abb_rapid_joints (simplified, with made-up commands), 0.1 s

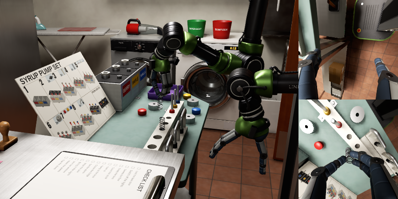R joints -34 -1 120 -39 -102 -121, 423 -66 939, 0 1 -100, -78 63 0, 9, tips 0 -12 143, 12 12 145, -12 15 146. L joints -4 -53 138 1 -110 3, 130 219 846, 25 0 -97, -97 3 -25, 126, tips 0 75 145, 12 -74 147, -12 -74 147. Torso joints 661. Base. Camera 181 1076 1340, 23 -91 -34, -97 -24 -1
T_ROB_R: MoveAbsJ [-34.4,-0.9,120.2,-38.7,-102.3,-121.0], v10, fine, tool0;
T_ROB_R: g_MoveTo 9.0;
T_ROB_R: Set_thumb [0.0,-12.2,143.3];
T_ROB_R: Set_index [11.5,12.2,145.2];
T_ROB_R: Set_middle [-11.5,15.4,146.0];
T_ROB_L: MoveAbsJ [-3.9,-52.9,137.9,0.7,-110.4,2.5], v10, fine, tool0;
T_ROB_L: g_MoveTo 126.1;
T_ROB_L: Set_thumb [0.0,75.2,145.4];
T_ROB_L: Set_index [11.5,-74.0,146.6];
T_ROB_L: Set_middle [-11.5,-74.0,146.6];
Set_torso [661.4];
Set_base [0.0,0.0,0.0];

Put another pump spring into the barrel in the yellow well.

T_ROB_R: MoveAbsJ [-24.6,4.0,120.2,-37.1,-102.2,-129.3], v400, fine, tool0;
T_ROB_R: g_MoveTo 0.0;
T_ROB_R: Set_thumb [0.0,4.8,135.3];
T_ROB_R: Set_index [11.5,-2.6,139.2];
T_ROB_R: Set_middle [-11.5,-1.5,139.0];
T_ROB_L: MoveAbsJ [-4.0,-52.8,137.9,0.7,-110.4,2.6], v10, fine, tool0;
T_ROB_L: Set_index [11.5,-74.1,146.5];
T_ROB_L: Set_middle [-11.5,-74.1,146.5];
Set_base [0.0,0.1,0.0];
